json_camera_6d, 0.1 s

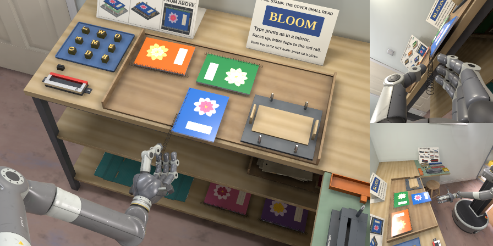R -75 102 1518, 30 -77 56, 47 63 62, 24, tips 0 -24 176, 30 22 178, 0 23 178, -30 22 178. Base. Camera 1303, -1 -59 -81
{"arm": {"position": [-0.075, 0.102, 1.518], "rotation": [0.830, -0.076, -0.552, 0.469, 0.630, 0.618], "gripper": 0.024, "thumb": [0.000, -0.024, 0.176], "index": [0.030, 0.022, 0.178], "middle": [0.000, 0.023, 0.178], "ring": [-0.030, 0.022, 0.178]}, "base": [0.000, 0.000, 0.000]}

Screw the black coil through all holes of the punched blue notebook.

{"arm": {"position": [-0.075, 0.102, 1.518], "rotation": [0.844, -0.059, -0.534, 0.445, 0.634, 0.633], "gripper": 0.017, "thumb": [0.000, -0.019, 0.176], "index": [0.030, 0.017, 0.178], "middle": [0.000, 0.019, 0.178], "ring": [-0.030, 0.017, 0.178]}, "base": [0.000, 0.000, 0.000]}
